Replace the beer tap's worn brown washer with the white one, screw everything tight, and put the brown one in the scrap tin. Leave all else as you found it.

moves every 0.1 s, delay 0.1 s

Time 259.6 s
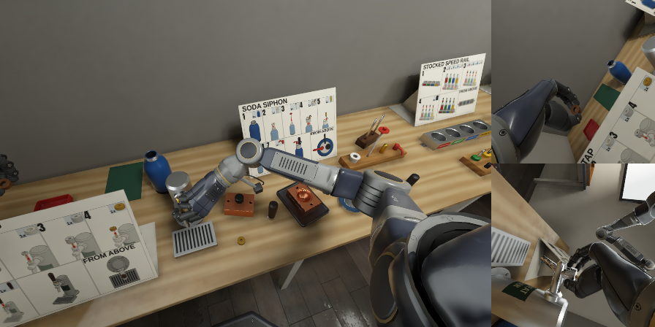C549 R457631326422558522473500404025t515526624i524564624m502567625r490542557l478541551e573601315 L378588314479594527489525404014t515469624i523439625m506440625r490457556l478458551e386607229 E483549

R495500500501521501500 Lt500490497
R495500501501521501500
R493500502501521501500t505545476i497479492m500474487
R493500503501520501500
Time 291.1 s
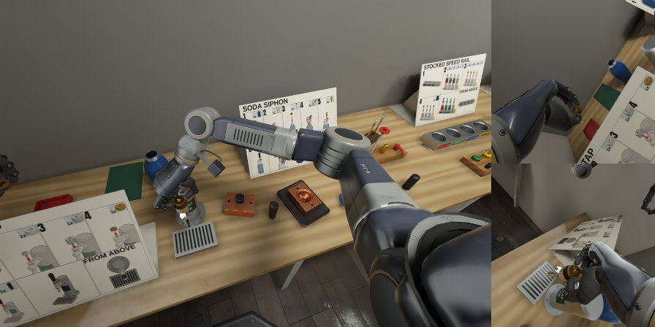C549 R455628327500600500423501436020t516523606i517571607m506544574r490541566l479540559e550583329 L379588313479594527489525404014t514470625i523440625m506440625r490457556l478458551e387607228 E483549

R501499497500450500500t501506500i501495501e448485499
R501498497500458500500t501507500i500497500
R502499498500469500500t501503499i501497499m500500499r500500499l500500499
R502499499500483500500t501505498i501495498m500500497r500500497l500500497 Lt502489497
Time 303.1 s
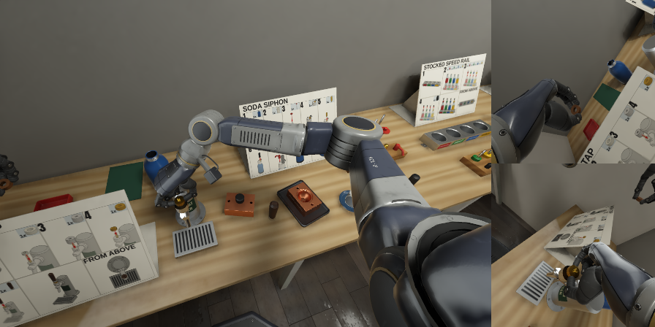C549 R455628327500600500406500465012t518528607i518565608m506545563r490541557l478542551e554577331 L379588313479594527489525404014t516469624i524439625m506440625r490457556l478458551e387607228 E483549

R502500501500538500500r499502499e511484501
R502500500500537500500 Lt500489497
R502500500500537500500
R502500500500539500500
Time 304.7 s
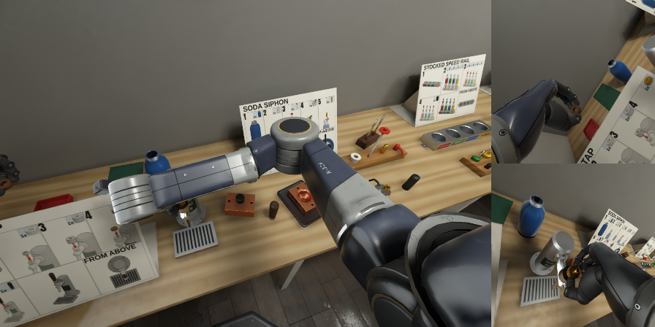C549 R456628327499600501520499598015t517526607i518565608m506545563r489543556l478542551e524575328 L379588314479594527489525404014t515469624i523439625m506440625r490457556l478458551e387607229 E483549

Rt500495499i500506499m500499502r500499502l500499501
R501500500499494499500t500495499i499505500m500499506r500498504l501498503
R501500500500482500500t500499499i499503500r501497505l501498506
R501499500500469500500m500500506r500499506l500500504e528492509
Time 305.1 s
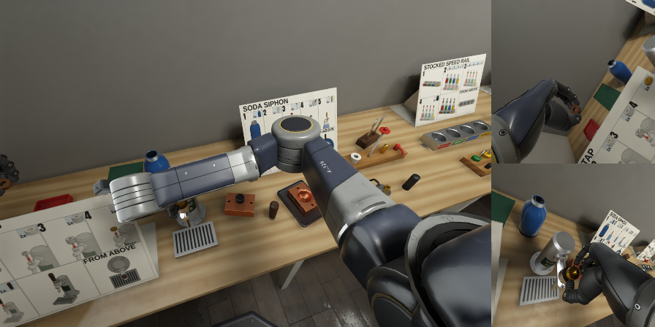C549 R457628327500600500509500600022t517520606i517571608m506544568r490541560l479540554e527575329 L379589313479594527489525404014t515469624i523439625m506440625r490457556l478458551e387607228 E483549

R501499499500457500500m500500506r500500504l500499502
R501499500500450500500r500501503l500500502e549487509
R501500500499447500500m500500503r500500502
R501500499499449500500r500500502e547492501
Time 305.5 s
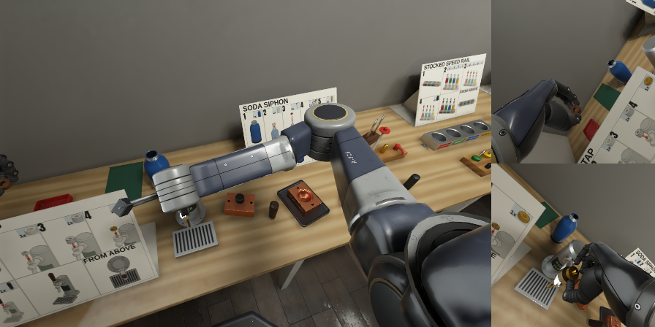C549 R456628327501600500442500581021t517522606i517572608m506544573r490541564l478540558e546570332 L379588313479594527489525404014t515469624i523439625m506440625r490457556l478458551e387607228 E483549

R500499499499454501500l500500501
R500499499499457501500r500499501e527490498
R500499500499460501500
R500499500500463501500l501500501
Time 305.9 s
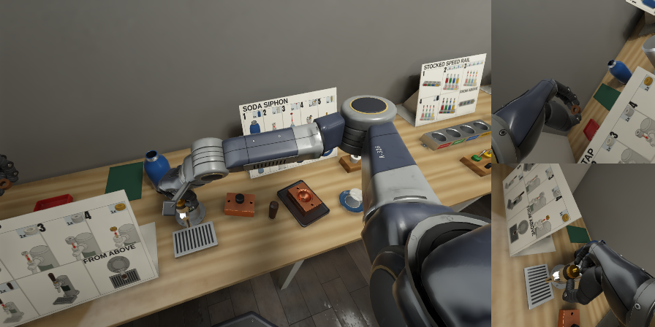C549 R456628327501600500406501535021t517522606i517572608m506544574r490540566l478540558e556567332 L379588313479594527489525404014t515469624i523439625m506440625r490457556l478458551e387607228 E483549

R499499499500465501500
R499499499499465501500l501499501
R500499499499463501500e489527498
R500499499500461500500e481535496
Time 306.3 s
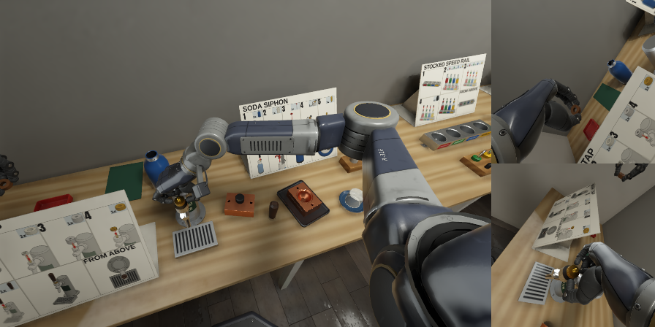C549 R455628327500600500403500476021t517522606i517572608m506544574r490540566l479539560e557573331 L379589313479594527489525404014t515469624i523439625m506440625r490457556l478458551e387607228 E483549

R501500498500455500500
R501501497500450500500
R500500498500448500500
R500499498500449500500t500505500i500495500e447488498
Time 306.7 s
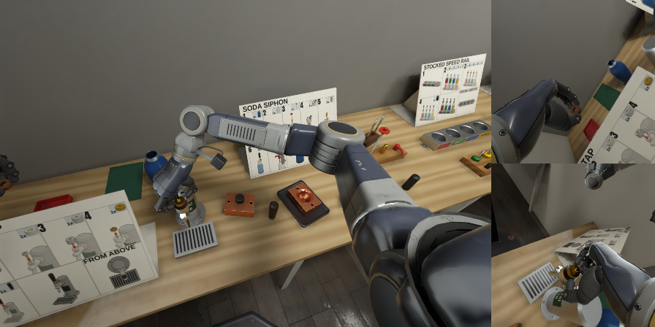C549 R455628326500600500435500424021t517522606i517572608m506544574r490540566l479539560e546580330 L379589313479594527489525404014t515469624i523439625m506440625r490457556l478458551e387607228 E483549

R501498498500456500500t500509500i500494500
R501498498501467500500t500503500i500497499m500500499l500500499
R502499499501482500500i500497500m500500501l500501500
Rt500496500i501495500
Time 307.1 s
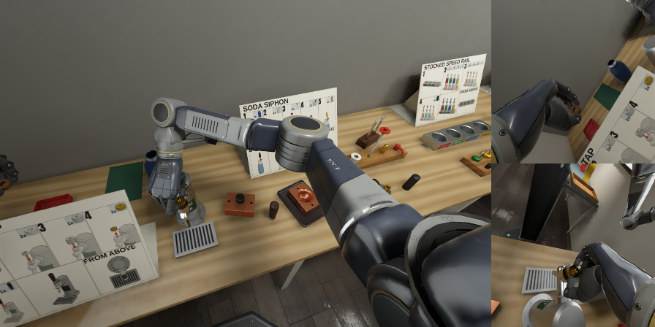C549 R455628326499600499488499401014t517526607i517567607m506544574r490540566l479539559e528576329 L379589313479594527489525404014t515469624i523439625m506440625r490457556l478458551e387607228 E483549

R502500500501499500500m500500501l500500501
R502500500501502500500t500501499i500499499
R502500501501514499500t500506499i500497498m500500498r500501498l500500499
R501500501500528500500t501509497i501493496m500500497r500500497l501500497e528504506
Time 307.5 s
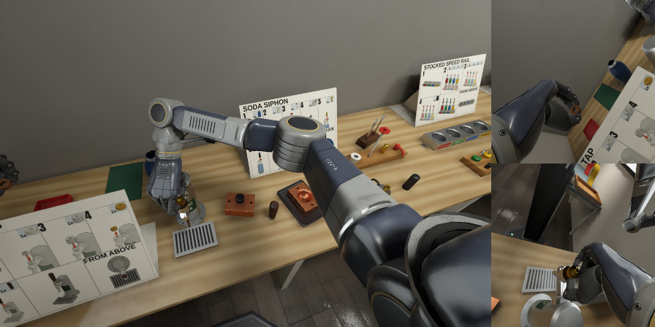C549 R455628326500600500482500402013t517526606i518565607m506544574r490540565l479539560e528576329 L379588313479594527489525404014t515469624i523439625m506440625r490457556l478458551e387607228 E483549

R502500501500540501500t501509497i502492496m500500497r500500497
R502500501500549500500t501509497i502491496m500500497r500500497l501500497
R502500501500553500500m500500497r500500497e549505501
R502500501500552501500m500500497r500500497l500500498
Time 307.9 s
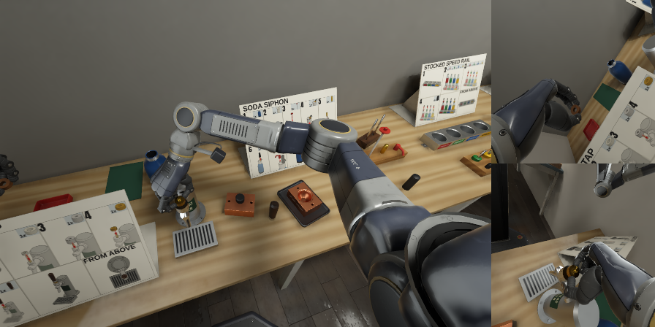C549 R455628326501600500431501428011t517528606i518565607m506544570r490540562l479539556e542579331 L379588313479594527489525404014t515469624i523439625m506440625r490457556l478458551e387607228 E483549

R502500501500547501500m500500497r500500497l500500498
R502500500500542501500m500500497l500500498
R502500500501539500500m500500497r500501497l500501498
R502500500500538500500
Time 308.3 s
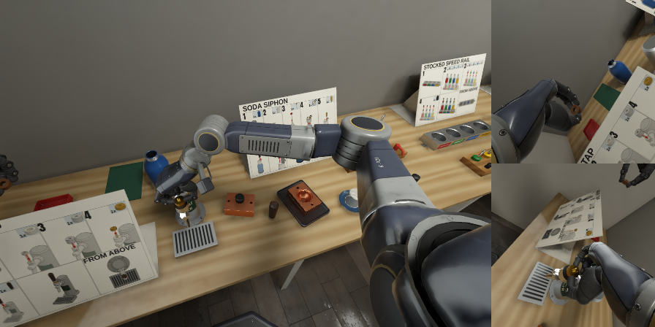C549 R455628327500600500401500488011t518528606i518565607m506544567r490540559l479540554e557577330 L379588313479594527489525404014t515469624i523439625m506440625r490457556l478458551e387607228 E483549

R502500500500538500500m500500497l500501498e500496501
R502500500500539500500
R502500500500541500500m500501498r499501499l500501499
R502500500500543501500
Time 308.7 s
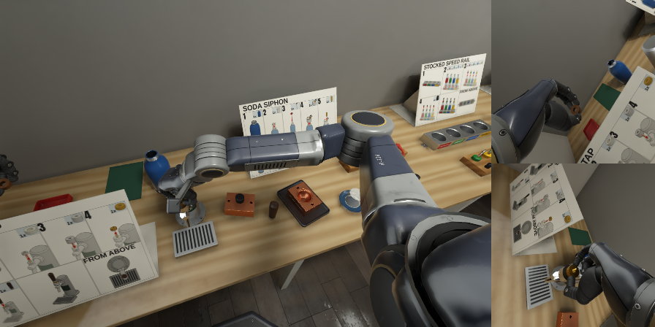C549 R456628327501600500414501551011t518528606i518565607m506544563r490541557l478541552e556575331 L379588313479594527489525404014t515469624i523439625m506440625r490457556l478458551e387607229 E483549

R501500500501547501500e464508501
R501500500500551500500i501490496r500502499
R501500500500553500500e447508495
R501500500500551500500
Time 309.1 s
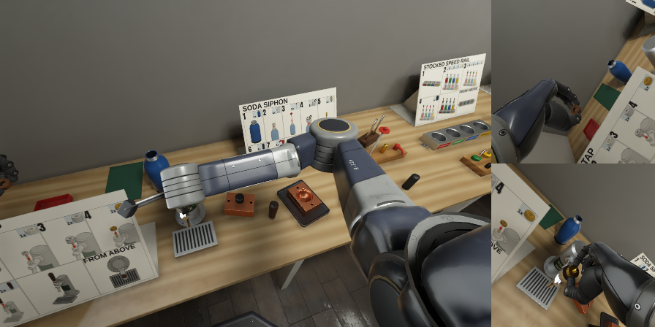C549 R456628327499600499461500592012t517528606i518565608m506545563r490542556l478542551e543578331 L379588314479594527489525404014t515469624i523439625m506440625r490457556l478458551e387607229 E483549

R501500500500543499500
R501500500500533499500t501506498i501493497e468499492
R502500501500519499500t500502499i500498499e483490498
Rt500499500i500501500
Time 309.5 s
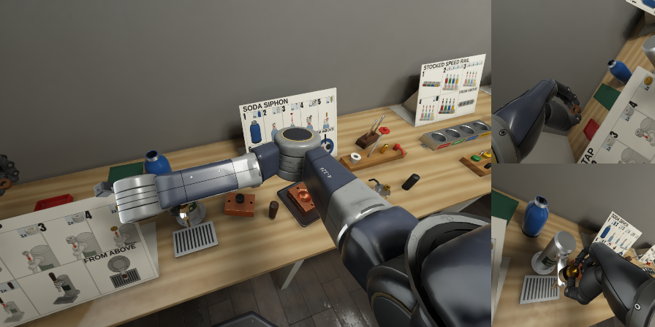C549 R456628326500600500519500598012t517528607i518564608m506545563r490543556l478542551e525580327 L379589314479594527489525404014t515469624i523439625m506440625r490457556l478458551e387607229 E483549

R502500501t500498500i500503500
Rt500496500i500504500
Rt500495500i500505500m500500501r500500501
Rt500495500i499504500m500499505r500499502l500498504
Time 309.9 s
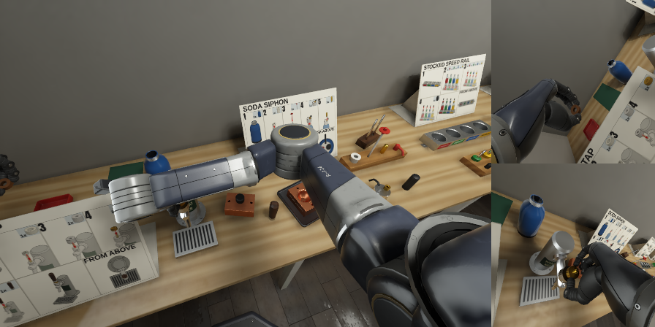C549 R457628327500600500520500598017t517524607i517568608m506545563r490543556l478542551e524579327 L379589314479594527489525404014t515469624i523439625m506440625r490457556l478458551e387607229 E483549

Rm500500506r500498506l500499504
Rt500500499m500500506r500499504l501497504
Rt500501500m500500506r500497504l501498503
R501500498m500499505r500498504l501499503
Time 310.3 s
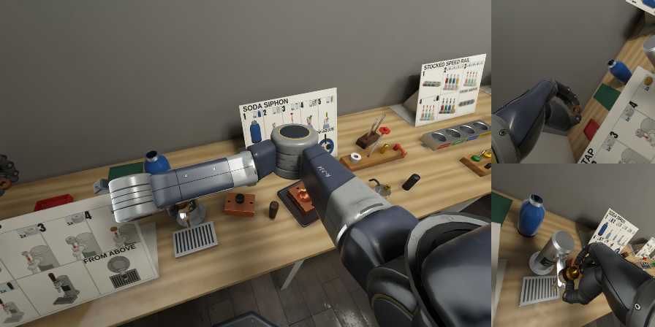C549 R457628327500600500520500598022t517521606i517571608m506544570r490541561l478539556e524579327 L379588313479594527489525404014t515469624i523439625m506440625r490457556l478458551e387607228 E483549

Rt500501500
hold
Rm500500501r500501501l500500501
Rr500501501
R501499500500492501500r500501501e506495503
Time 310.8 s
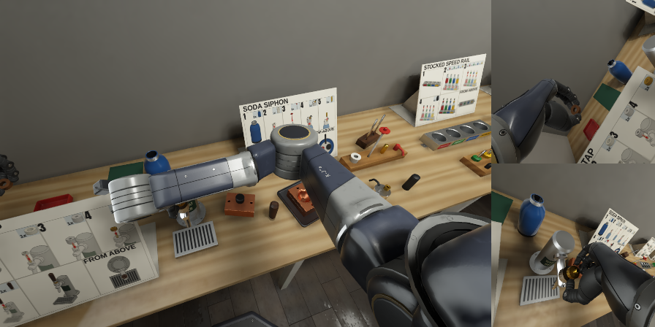C549 R456628326500600500520500598020t517522606i517571608m506543574r490540565l478539559e524579327 L379589313479594527489525404014t515469624i523439625m506440625r490457556l478458551e387607228 E483549

R501499500500480501500r500500501
R501499500500467500500r500500501e530490510
R501499501500456500500
R501500500500449500500e549489508
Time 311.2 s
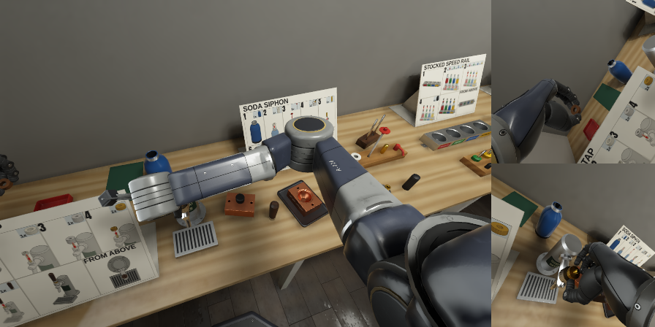C549 R456628327500600500474500597020t517522606i517571608m506543574r490540566l478538559e536576331 L379588313479594527489525404014t515469624i523439625m506440625r490457556l478458551e387607228 E483549

R501500500500447500500
R501499499500450500500e545491501
R500499499499454501500e536484500
R500499499499458501500e525480500
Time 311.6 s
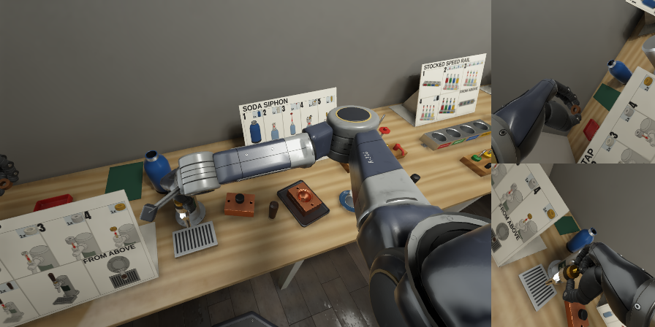C549 R456629326501600500415501553020t517522606i517571608m506543574r490540566l478538559e554570332 L379588313479594527489525404014t515469624i523439625m506440625r490457556l478458551e387607228 E483549

R500499500499462501500
R500499500499464501500
R499498500499465501500
R500498500500464501500
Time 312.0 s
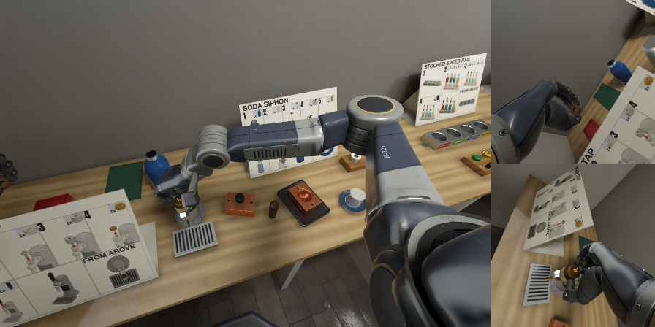C549 R455628327501600500400501500020t517522606i517571608m506543574r490540566l478538559e559568332 L379588313479594527489525404014t515469624i523439625m506440625r490457556l478458551e386606228 E483549

R500499499500463501500
R500500498500460500500
R500500498500454500500
R500500498500449500500
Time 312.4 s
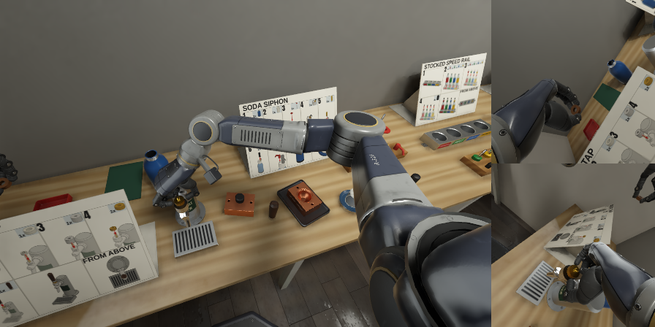C549 R455628327500600500418500443020t517522606i517571608m506543574r490540566l478538559e550576331 L379588313479594527489525404014t515469624i523439625m506440625r490457556l478458551e386606228 E483549

R500499497500447500500e449498498
R501499497500450500500t501507500i501495500
R501499498500459500500t501510500
R502499499500470500500i501495500e465491494
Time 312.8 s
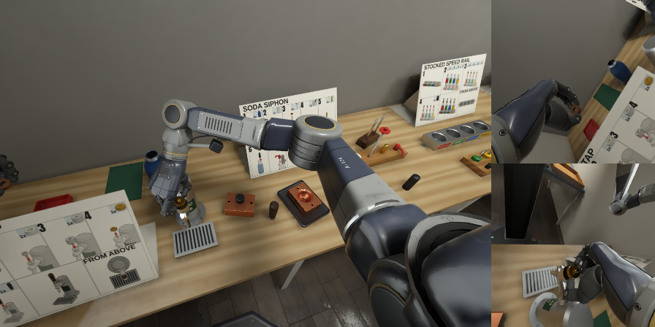C549 R455628326499600499476499403014t518527607i517567608m506543574r490540566l478538559e530576329 L379589313479594527489525404014t515469624i523439625m506440625r490457556l478458551e387607228 E483549

R502499499501484500500t499496500i500495500 Li499507498m501504498
Rt499496499i500499499
R501500499501499499500t499500498i500497498m500500499r500500499
R502500500501504499500t500506498i501494497m500500497r500500497l501501498
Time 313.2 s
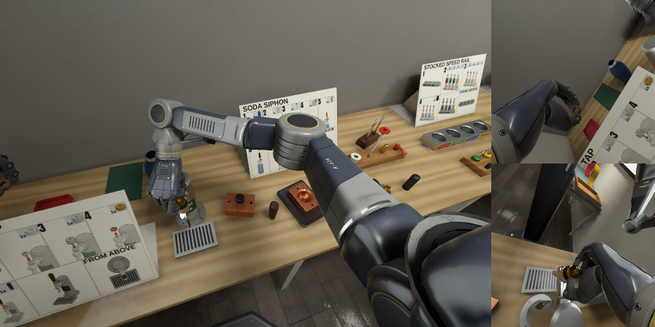C549 R455628326500600499490499400014t517525606i518565607m506543574r490540566l478538559e525574329 L379588313479594527489525404014t514469624i524440625m507440625r490457556l478458551e387607228 E483549

R502500501501517500500t501509497i502492496l501501497
R502499501501531500500i501493497m500500497r500500497e533507506
R502500501501542500500t501509497i501491496m500500497r500500497l501500498
R502500501500550500500m500500497r500500497l500500498e549505504
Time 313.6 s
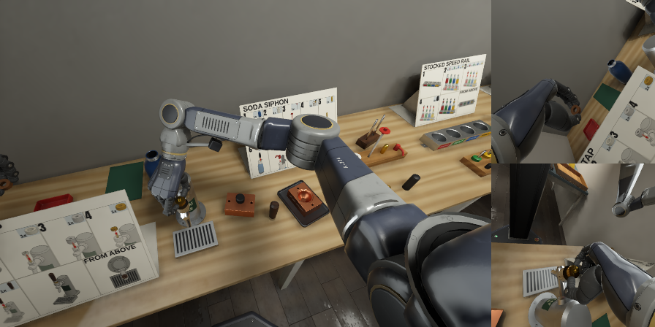C549 R455628326500600501451501413012t517528606i518564607m506543570r490540562l479539556e538577331 L379589313479594527489525404014t514469624i524440625m507440625r490457556l478458551e387607228 E483549

R502500501500553501500m500500497r500500497l500500498
R502500501500551501500i502490496m500500497r500500497l500500498e541494500
R502500500500545501500 Lt502489497m499504499
R502500500500541501500m500500497r500501498l500501498
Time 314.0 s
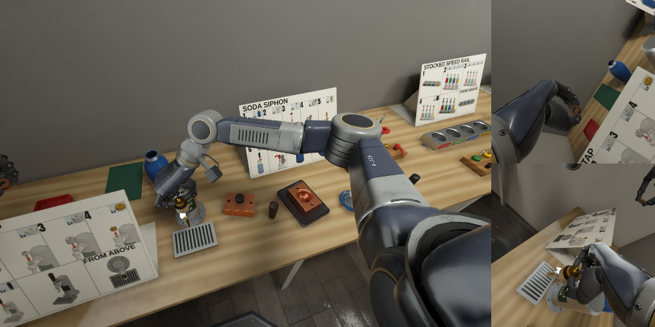C549 R455628327500600500405500469011t517528606i518565607m506543566r490540559l479539553e556574331 L379588313479594527489525404014t514469624i524440625m507440625r490457556l478458551e387607228 E483549

R502500500500538500500
R502500500500536500500e504487501
R502500499500536500500m500501498r499501499l500501499
R502500499500538500500
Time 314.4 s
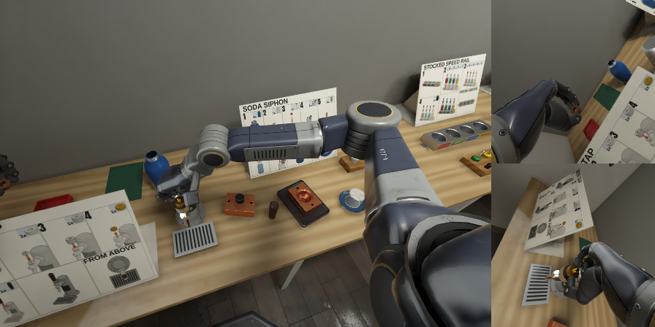C549 R456628327500600500401500517011t517528606i518565608m506544564r490541558l478540552e559569331 L379589313479594527489525404014t514469624i524440625m506440626r490457556l478458551e387607228 E483549

R502500499500540500500
R502500499500543500500r500501499l500501499
R501500499500547500500e462509501
R501500500500551500500
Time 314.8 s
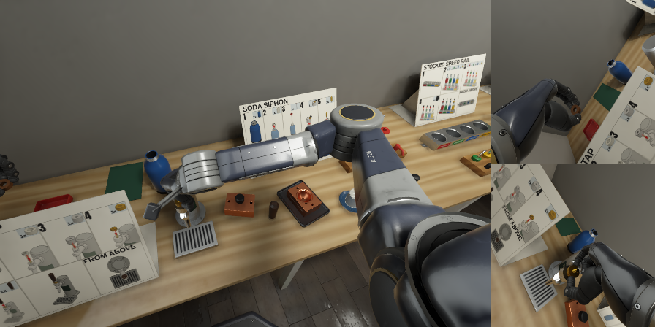C549 R456628327500600499429500571012t517528606i518565608m506545563r490542556l478542551e552571332 L379589313479594527489525404014t514469624i524440625m506440626r490457556l478458551e387607228 E483549

R501500499501553500500e447510495
R501500499501551499500
R501500499500543499500e457509490
R502500500500533499500t502505498i501493497r500501500e468500492
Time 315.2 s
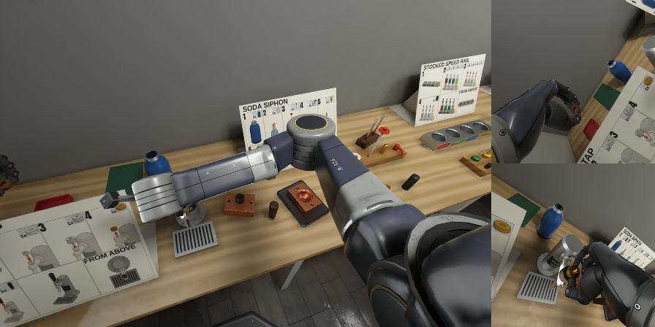C549 R456628327499600500503500600012t514528607i518565608m506545563r490542556l478542551e528576329 L379589314479594527489525404014t514469624i524440625m506440626r490457556l478458551e387607229 E483549

R502500500500519499500t502502499i500498499r500501500e481493496
R501500500500508500500t502499500i500501500r500499500e492492499
Rt502497500i500503500r500499500e496492500
Rt502496501i500504500
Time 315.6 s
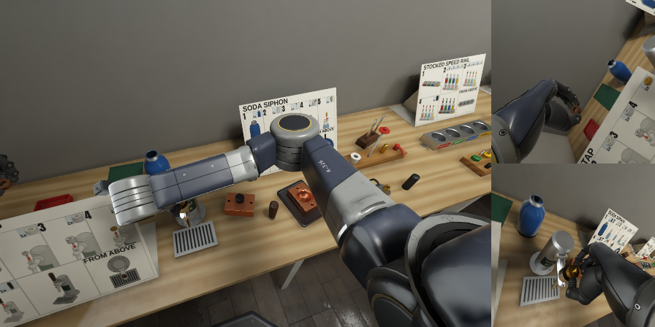C549 R456628326499600501520499598013t514527607i518565608m506545563r490542556l478542551e523574328 L379588314479594527489525404014t514469624i524440625m506440626r490457556l478458551e387607229 E483549

Rt501495501i499505500m500500501e498496500
R501498500499501499500t501495500i499504500m500499505r500498503l500499501
R502494499t501498499i499503500m500500506r500499506l500499504e499492501 Lt503489497m500505498
R502492498t501500499m500500506r500499505l501498507e498488501
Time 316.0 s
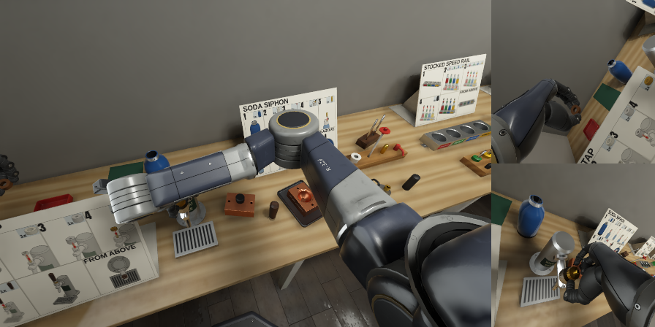C549 R456627326500600500521500598022t516521607i517571608m506544567r490540559l478541552e523571328 L379589313479594527489525404014t515469624i524440625m506440625r490457556l478458551e387607228 E483549

R502494498m500500506
Rm500499505r500500502l500500502
Rr500500502l500500502
Rr500500502
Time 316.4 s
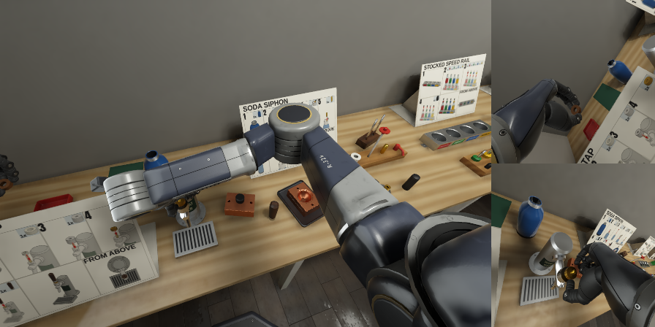C549 R456626326500600500521500598021t516522607i517572608m506543573r490540563l478540557e523569329 L379588313479594527489525404014t516469624i524440625m506440625r490457556l478458551e387607228 E483549

Rr500500502
Rr500500502
Rr500500502l501499501
R502499500
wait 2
R501500499500498500500 Lt500489497m500504498
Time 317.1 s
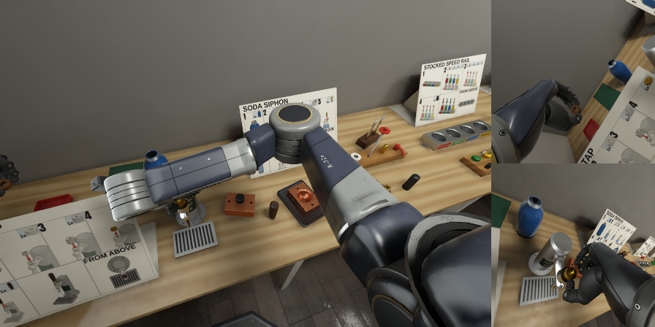C549 R457626326500600500521500598021t516522607i517572608m506543574r490540566l479539560e523569329 L379588313479594527489525404014t516469624i524440625m506440625r490457556l478458551e387607228 E483549

R501500499500487500500t500499500i499501500
R501499500500475501500
R502499500500463501500i500501500e534489509
R502500500500454500500
